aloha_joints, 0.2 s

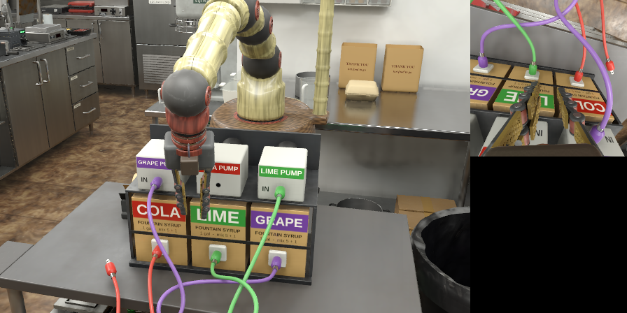R joints -4 53 10 46 -4 89 -14, 754 35 208, -30 -10 -95, 33 -94 -1, 28. Torso joints 293. Base. Camera 1619 381 697, -89 -26 -38, -29 96 0
[-0.076, 0.934, 0.168, 0.799, -0.074, 1.552, -0.251, 0.21, 0.293, 0.000, 0.000, 0.000]

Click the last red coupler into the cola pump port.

[-0.052, 0.939, 0.122, 0.754, -0.115, 1.631, -0.381, 0.21, 0.293, 0.000, 0.000, 0.000]
